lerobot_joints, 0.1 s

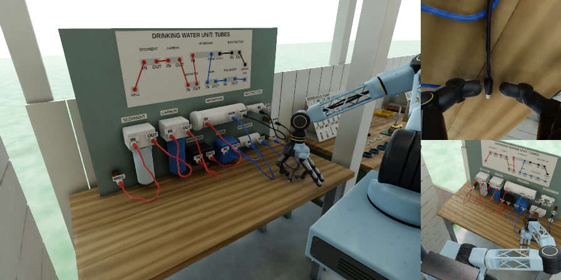R joints 84 70 65 118 -75 58 -173, 512 -287 17, -4 12 -99, -96 -28 0, 25, tips 0 -26 158, 30 125 157, 0 23 160, -30 125 157. Torso joints 535. Base. Camera 8 627 636, 71 -58 -39, -64 -76 -3
{"j1.pos": 83.6, "j2.pos": 70.3, "j3.pos": 64.5, "j4.pos": 118.2, "j5.pos": -74.6, "j6.pos": 57.9, "j7.pos": -172.6, "grip.pos": 17, "thumb_x.pos": 0.0, "thumb_y.pos": -25.8, "thumb_z.pos": 157.7, "index_x.pos": 30.3, "index_y.pos": 124.9, "index_z.pos": 156.8, "middle_x.pos": 0.0, "middle_y.pos": 23.0, "middle_z.pos": 159.6, "ring_x.pos": -30.3, "ring_y.pos": 124.9, "ring_z.pos": 156.7, "t1.pos": 535.1, "forward.pos": 0.0, "left.pos": 0.0, "turn_left.pos": 0.0}

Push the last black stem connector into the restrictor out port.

{"j1.pos": 83.4, "j2.pos": 71.2, "j3.pos": 63.7, "j4.pos": 118.1, "j5.pos": -76.1, "j6.pos": 57.5, "j7.pos": -171.9, "grip.pos": 17, "thumb_x.pos": 0.0, "thumb_y.pos": -26.5, "thumb_z.pos": 157.9, "index_x.pos": 30.3, "index_y.pos": 124.8, "index_z.pos": 156.2, "middle_x.pos": 0.0, "middle_y.pos": 22.9, "middle_z.pos": 159.7, "ring_x.pos": -30.3, "ring_y.pos": 125.0, "ring_z.pos": 156.6, "t1.pos": 535.2, "forward.pos": 0.2, "left.pos": 0.0, "turn_left.pos": 0.0}
